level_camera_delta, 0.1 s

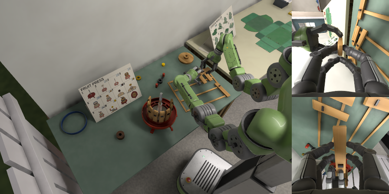R 439 1078 971, -31 93 -19, 69 8 -72, 30, tips 19 -23 147, 18 23 147, -18 23 147, -18 -23 147. L 375 1054 931, 65 36 67, -32 93 -20, 6, tips 19 10 146, 18 -12 147, -18 -6 145, -18 4 145. Base. Camera 1220, 0 83 56, 100 0 0

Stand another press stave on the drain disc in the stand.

R503492502500500500505t500497500i500503500m500503500r500497500 L495502494499500501494t500482491i500527485m500524487r500476486 B500500500
